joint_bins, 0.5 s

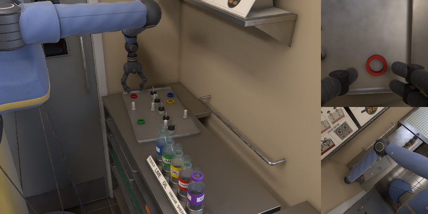R joints 87 -14 -115 78 -66 2 16, 641 325 63, 1 -1 -100, -97 22 -1, 49, tips 0 -37 176, 15 35 178, -15 35 178. Torso joints 906. Base. Camera 197 -1327 919, 30 81 -50, 94 -35 0

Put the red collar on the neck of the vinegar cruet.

119 126 122 120 133 124 124 67 128 131 128 128 124 128 128 125 128 128 128 128 128
